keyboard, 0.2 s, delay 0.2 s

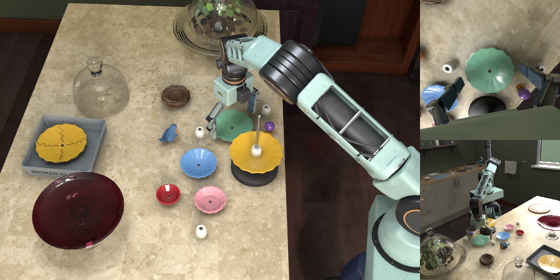R 60 1118 1002, 1 100 0, 76 -1 64, 137. Base. Camera 1143, 0 77 64, 100 0 0

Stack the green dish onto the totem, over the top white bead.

> f1
